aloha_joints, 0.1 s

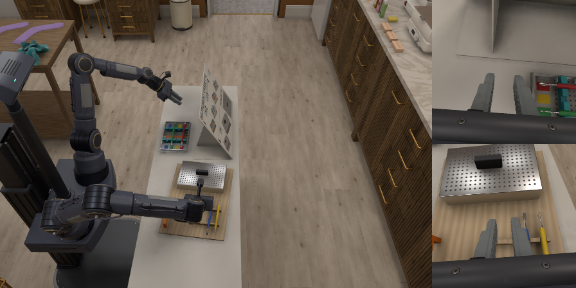R joints 0 44 -1 68 30 66 83, 604 -84 101, 8 72 -69, 99 -11 0, 18. L joints 78 12 37 100 27 28 107, 461 516 107, 71 -1 -71, -1 -100 0, 25. Torso joints 430. Base. Camera 688 -910 1306, -2 68 -73, 100 1 -1
[1.366, 0.205, 0.644, 1.752, 0.469, 0.495, 1.866, 0.23, -0.007, 0.774, -0.020, 1.185, 0.521, 1.155, 1.446, 0.17, 0.430, 0.000, 0.000, 0.000]

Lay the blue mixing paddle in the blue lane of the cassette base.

[1.365, 0.205, 0.644, 1.752, 0.469, 0.495, 1.867, 0.23, 0.077, 0.810, -0.037, 1.074, 0.508, 1.259, 1.408, 0.17, 0.430, 0.000, 0.000, 0.000]
